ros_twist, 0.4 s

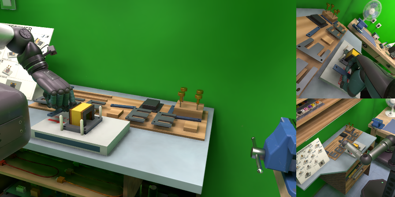R 460 116 49, 0 0 -100, 1 -100 0, 4, tips 18 32 107, 18 59 108, 6 45 63, -10 41 57, -22 41 52. Base. Camera -103 -341 361, 89 29 -34, 33 -94 6

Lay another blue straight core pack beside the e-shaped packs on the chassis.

twist: {linear: {x: 0.129, y: -0.101, z: 0.097}, angular: {x: 0.00, y: 0.00, z: 0.05}}
gripper: {position: 0.000}
thumb: {thumb_x: 0.000, thumb_y: 0.000, thumb_z: 0.000}
index: {index_x: 0.000, index_y: 0.000, index_z: 0.000}
middle: {middle_x: 0.000, middle_y: 0.000, middle_z: 0.000}
ring: {ring_x: -0.002, ring_y: 0.006, ring_z: -0.004}
little: {little_x: 0.000, little_y: 0.000, little_z: 0.000}
cmd_vel: {linear: {x: 0.000, y: 0.000}, angular: {z: 0.000}}
